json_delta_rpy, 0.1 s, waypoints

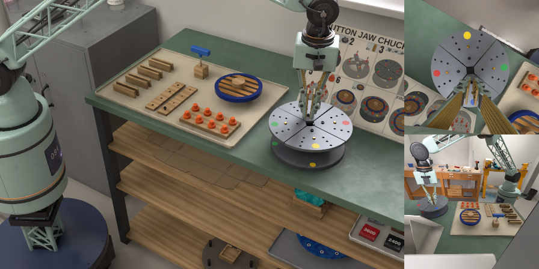R 996 -42 119, 0 0 -100, -98 18 0, 8. Base. Camera 778 -1314 1025, -7 78 -62, 100 6 -4

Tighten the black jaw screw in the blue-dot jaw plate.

{"arm": {"position": {"x": 0.3, "y": 0.3, "z": 0.1}, "rotation": {"roll": 0.0, "pitch": 0.0, "yaw": -30.7}, "grip": 0.00}, "base": {"forward": 0.2, "left": -0.1, "turn_left": 0.0}}
